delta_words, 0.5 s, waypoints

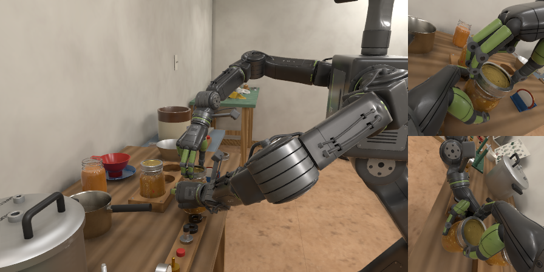R -25 366 903, -3 100 0, -45 -1 -90, 66, tips 14 6 124, 24 86 125, 7 86 125, -10 43 56, -22 42 51. L -26 436 898, 17 50 85, 98 0 -19, 72, tips 15 -3 125, 24 -90 126, 7 -90 125, -10 -43 56, -22 -41 51. Base. Camera 500, 0 27 96, 100 -1 0

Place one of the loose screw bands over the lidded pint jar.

R near 2 cw 27 close 15t503540493i498480498m500482496r500500500l500500500 L left 1 down 1 near 1 tipaway 0 close 14t503468497i499515500m500515498r500500500l500500500 B500500500
